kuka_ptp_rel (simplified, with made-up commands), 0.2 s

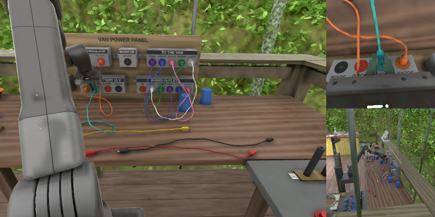R joints -21 47 68 -16 41 32, 740 148 107, 45 -2 -89, 3 100 0, 13. Torso joints 380. Base. Camera -136 -151 443, 89 -7 -46, -7 -100 2

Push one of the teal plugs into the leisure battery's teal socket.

PTP_REL {A1 0.32, A2 1.14, A3 -2.06, A4 0.23, A5 0.56, A6 -0.62}
GRIP(0.4)
